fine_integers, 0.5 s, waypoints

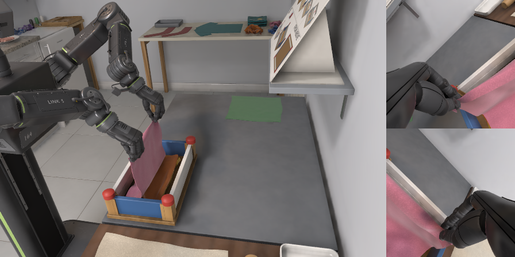R 505 -86 195, 0 0 -100, 99 11 0, 0, tips 13 29 105, 18 40 105, 5 41 105, -10 39 102, -24 40 92. L 501 110 205, 0 1 -100, -100 -2 0, 0, tips 12 -33 105, 19 -41 105, 2 -42 105, -10 -38 102, -24 -40 92. Base. Camera 871 -741 713, -23 82 -52, 97 23 -7
50529,-8625,19483,-20915,-23420,2,0,1259,2867,10480,1764,4003,10481,520,4110,10519,-1011,3863,10240,-2355,3995,9159,50127,10985,20455,-22469,21933,88,0,1244,-3330,10480,1891,-4139,10533,238,-4204,10506,-1038,-3834,10218,-2360,-3961,9185,0,0,0

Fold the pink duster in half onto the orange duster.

50700,-8656,19365,-20921,-23418,22,0,1620,5940,8951,1556,2329,9622,399,3215,10025,-1010,3882,10238,-2326,4068,9158,50274,11002,20298,-22457,21919,63,0,1659,-6418,8816,1515,-2433,9689,430,-3387,10067,-1027,-3896,10172,-2341,-4033,9184,-2,4,0
